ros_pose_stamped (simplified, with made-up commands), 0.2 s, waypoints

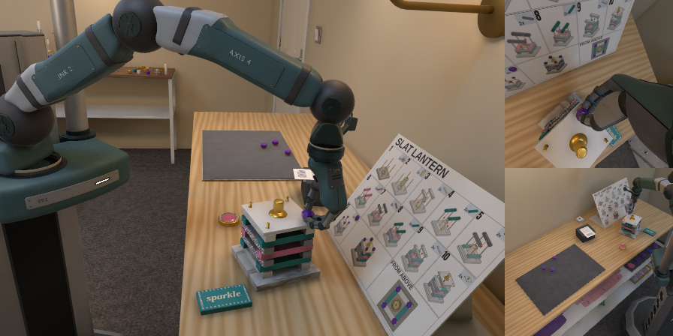R 580 311 157, -56 21 -80, 75 -28 -60, 10, tips 15 36 123, 21 61 124, 4 62 126. Base. Camera 918 -320 545, -57 72 -39, 77 63 5
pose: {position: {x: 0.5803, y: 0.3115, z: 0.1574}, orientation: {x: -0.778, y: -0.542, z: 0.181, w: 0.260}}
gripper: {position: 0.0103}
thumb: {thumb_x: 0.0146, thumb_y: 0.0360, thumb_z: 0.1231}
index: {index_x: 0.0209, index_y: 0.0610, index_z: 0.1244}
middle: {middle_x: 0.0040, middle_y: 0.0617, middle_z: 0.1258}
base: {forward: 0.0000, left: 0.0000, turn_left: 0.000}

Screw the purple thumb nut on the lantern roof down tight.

pose: {position: {x: 0.5782, y: 0.3100, z: 0.1553}, orientation: {x: -0.853, y: -0.414, z: 0.138, w: 0.286}}
gripper: {position: 0.0000}
thumb: {thumb_x: 0.0159, thumb_y: 0.0404, thumb_z: 0.1220}
index: {index_x: 0.0208, index_y: 0.0601, index_z: 0.1242}
middle: {middle_x: 0.0043, middle_y: 0.0568, middle_z: 0.1241}
